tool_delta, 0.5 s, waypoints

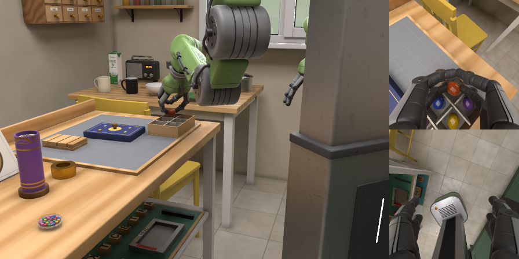R 385 272 1245, -3 100 3, 100 3 0, 126, tips 18 -74 147, 18 74 147, -18 74 147, -18 -74 147. L -85 299 1289, -24 82 52, 91 0 41, 0, tips 18 9 141, 18 -3 139, -18 -19 146, -18 18 146. Base. Camera 377, 0 29 96, 100 0 0

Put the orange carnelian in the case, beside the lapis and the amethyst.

R500500500500500500500 L494500509500499499500t500491495i500513492m500532484r500470484 B500500500
